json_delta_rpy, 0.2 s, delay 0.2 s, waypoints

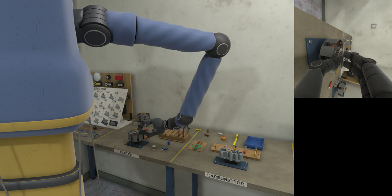R 480 -425 112, 53 79 -30, 18 24 95, 0, tips 0 -10 176, 15 9 178, -15 9 177. Base. Camera -862 -371 632, 97 -7 -22, -8 -100 -4

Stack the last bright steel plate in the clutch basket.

{"arm": {"position": {"x": -10.8, "y": -17.2, "z": 2.7}, "grip": 0.02, "thumb": {"thumb_x": 0.0, "thumb_y": -4.5, "thumb_z": -0.3}, "index": {"index_x": 0.0, "index_y": 4.3, "index_z": -0.3}, "middle": {"middle_x": 0.0, "middle_y": 3.6, "middle_z": 0.3}}}
